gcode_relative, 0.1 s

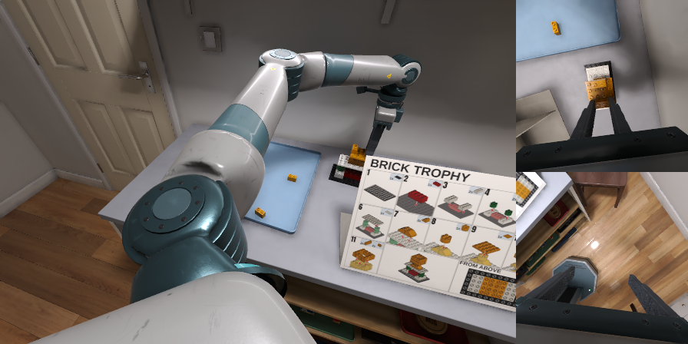R 440 -280 246, 0 0 -100, 0 -100 0, 128. L 677 521 135, 0 1 -100, 73 68 0, 30. Base. Head 68 41. Camera 86 78 592, 28 70 -66, 93 -38 0

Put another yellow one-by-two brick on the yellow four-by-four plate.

T2 G91 G1 X0.0 Y0.0 Z0.0 A0.0 B0.0 C0.0 S45.4
